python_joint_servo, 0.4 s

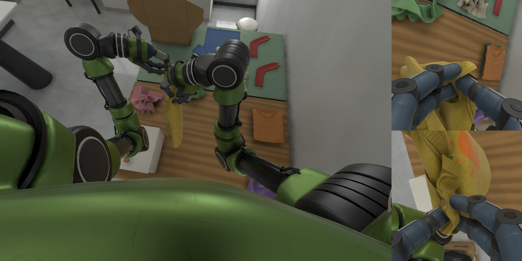R joints -38 24 140 39 -108 165, 358 117 438, 8 33 -94, -9 -94 -34, 0, tips 0 -13 144, 12 1 145, -12 -1 146. L joints 21 19 136 84 -107 140, 475 179 436, 32 -47 -83, 9 -85 52, 0, tips 0 6 145, 12 -4 147, -12 -5 146. Torso joints 672. Base. Camera 89 10 871, 35 5 -93, 15 -99 0
right.servo_j([-0.666, 0.417, 2.443, 0.677, -1.883, 2.879])
right.gripper.move(0.000)
right.move_thumb(0.000, -0.013, 0.144)
right.move_index(0.012, 0.001, 0.145)
right.move_middle(-0.012, -0.001, 0.146)
left.servo_j([0.369, 0.329, 2.373, 1.474, -1.863, 2.437])
left.gripper.move(0.000)
left.move_thumb(0.000, 0.006, 0.145)
left.move_index(0.012, -0.004, 0.147)
left.move_middle(-0.012, -0.005, 0.146)
torso.move(0.672)
base.move(0.000, 0.000, 0.000)

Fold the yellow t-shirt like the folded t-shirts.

right.servo_j([-0.843, 0.458, 2.405, 0.374, -1.902, 2.872])
right.move_thumb(0.000, 0.015, 0.127)
right.move_index(0.012, -0.019, 0.133)
right.move_middle(-0.012, -0.024, 0.132)
left.servo_j([0.408, 0.320, 2.354, 1.523, -1.859, 2.354])
left.move_thumb(0.000, -0.023, 0.125)
left.move_index(0.012, 0.021, 0.132)
left.move_middle(-0.012, 0.018, 0.133)
